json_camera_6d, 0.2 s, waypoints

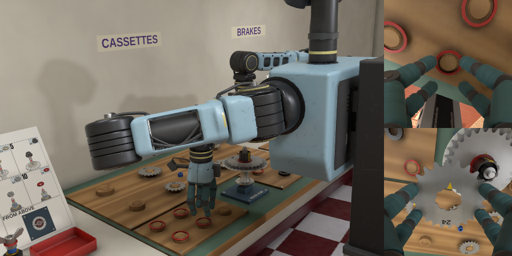R 167 11 1258, 4 96 27, -53 25 -81, 70, tips 19 -42 131, 19 44 131, -19 43 132, -19 -43 131. L 29 209 1035, 4 96 27, 28 -27 92, 26, tips 18 21 131, 19 -21 131, -19 -21 131, -19 22 131. Base. Camera 530, -4 -96 -27
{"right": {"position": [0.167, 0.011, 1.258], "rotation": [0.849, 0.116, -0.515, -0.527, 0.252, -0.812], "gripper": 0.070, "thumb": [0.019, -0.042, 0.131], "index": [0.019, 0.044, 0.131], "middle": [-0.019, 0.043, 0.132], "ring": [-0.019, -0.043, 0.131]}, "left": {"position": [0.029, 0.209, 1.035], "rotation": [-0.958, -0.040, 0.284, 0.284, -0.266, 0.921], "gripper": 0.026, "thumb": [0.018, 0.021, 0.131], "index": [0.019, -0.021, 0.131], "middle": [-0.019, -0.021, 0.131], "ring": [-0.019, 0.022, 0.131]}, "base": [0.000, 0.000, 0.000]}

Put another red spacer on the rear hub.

{"right": {"position": [0.162, 0.028, 1.203], "rotation": [0.826, 0.123, -0.550, -0.562, 0.239, -0.792], "gripper": 0.055, "thumb": [0.019, -0.034, 0.131], "index": [0.019, 0.030, 0.131], "middle": [-0.019, 0.031, 0.131], "ring": [-0.019, -0.030, 0.131]}, "left": {"position": [0.029, 0.208, 1.035], "rotation": [-0.958, -0.038, 0.283, 0.283, -0.269, 0.921], "gripper": 0.026, "thumb": [0.018, 0.021, 0.131], "index": [0.019, -0.021, 0.131], "middle": [-0.019, -0.021, 0.131], "ring": [-0.019, 0.022, 0.131]}, "base": [0.000, 0.000, 0.000]}
